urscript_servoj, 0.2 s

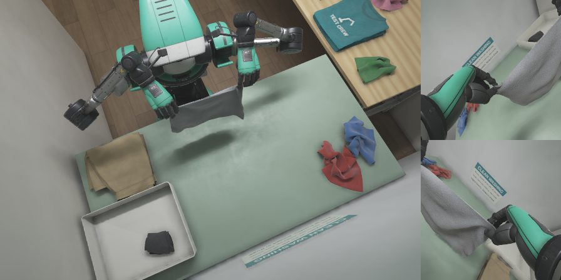R joints 123 46 -47 127 89 -101 58, 390 -80 350, 23 9 -97, 89 38 25, 0, tips 20 43 123, 26 58 126, 3 57 125, -13 50 122, -28 52 109. L joints 120 69 -36 133 98 -105 53, 361 205 351, 24 -4 -97, -95 18 -25, 0, tips 22 -47 121, 27 -59 127, 5 -45 121, -12 -49 122, -28 -50 109. Torso joints 135. Base. Camera 791 -33 1206, -28 6 -96, 29 96 -2
servoj([2.1496, 0.8110, -0.8133, 2.2193, 1.5558, -1.7619, 1.0067]) # right
rq_move(255) # right
set_thumb([0.020, 0.043, 0.123]) # right
set_index([0.026, 0.058, 0.126]) # right
set_middle([0.003, 0.057, 0.125]) # right
set_ring([-0.013, 0.050, 0.122]) # right
set_little([-0.028, 0.052, 0.109]) # right
servoj([2.0962, 1.2080, -0.6257, 2.3155, 1.7158, -1.8398, 0.9227]) # left
rq_move(255) # left
set_thumb([0.022, -0.047, 0.121]) # left
set_index([0.027, -0.059, 0.127]) # left
set_middle([0.005, -0.045, 0.121]) # left
set_ring([-0.012, -0.049, 0.122]) # left
set_little([-0.028, -0.050, 0.109]) # left
set_torso([0.135])
set_base([0.000, 0.000, 0.0000])

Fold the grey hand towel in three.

set_thumb([0.019, 0.072, 0.108]) # right
set_index([0.020, 0.037, 0.117]) # right
set_middle([0.004, 0.046, 0.120]) # right
set_ring([-0.013, 0.049, 0.122]) # right
servoj([2.0960, 1.2081, -0.6256, 2.3152, 1.7158, -1.8398, 0.9219]) # left
set_thumb([0.019, -0.072, 0.107]) # left
set_index([0.020, -0.037, 0.117]) # left
set_middle([0.005, -0.046, 0.121]) # left
